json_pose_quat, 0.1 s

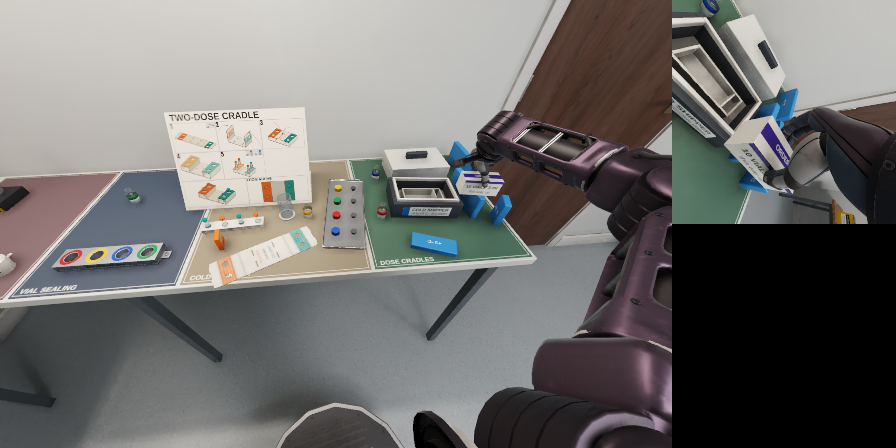R 539 -541 173, -15 -39 -91, 93 -37 0, 39, tips 13 11 104, 21 62 105, 5 62 105, -9 36 47, -18 35 42. Base. Camera 128 -25 550, 66 -18 -73, -26 -96 0
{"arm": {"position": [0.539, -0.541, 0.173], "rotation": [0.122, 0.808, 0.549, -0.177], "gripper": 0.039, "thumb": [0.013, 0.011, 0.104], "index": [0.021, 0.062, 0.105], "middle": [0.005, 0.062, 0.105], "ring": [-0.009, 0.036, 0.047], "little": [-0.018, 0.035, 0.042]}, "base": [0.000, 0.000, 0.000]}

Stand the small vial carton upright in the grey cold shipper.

{"arm": {"position": [0.537, -0.542, 0.174], "rotation": [0.122, 0.808, 0.549, -0.176], "gripper": 0.024, "thumb": [0.014, 0.025, 0.102], "index": [0.019, 0.054, 0.103], "middle": [0.005, 0.056, 0.103]}, "base": [0.006, 0.003, 0.006]}
